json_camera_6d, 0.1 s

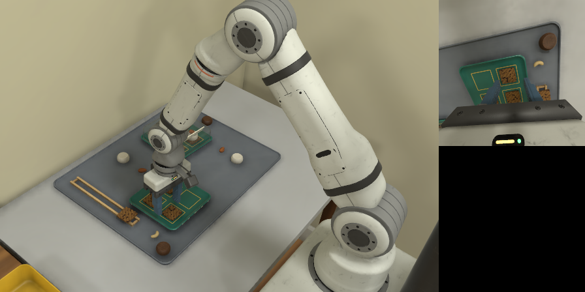R -130 144 1246, -7 76 65, -69 43 -58, 51. Base. Camera 1774, 7 -76 -65
{"arm": {"position": [-0.130, 0.144, 1.246], "rotation": [0.722, 0.488, -0.491, -0.688, 0.430, -0.584], "gripper": 0.051}, "base": [0.000, 0.000, 0.000]}

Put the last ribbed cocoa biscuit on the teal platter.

{"arm": {"position": [-0.142, 0.140, 1.240], "rotation": [0.593, 0.555, -0.583, -0.802, 0.340, -0.492], "gripper": 0.053}, "base": [0.000, 0.000, 0.000]}
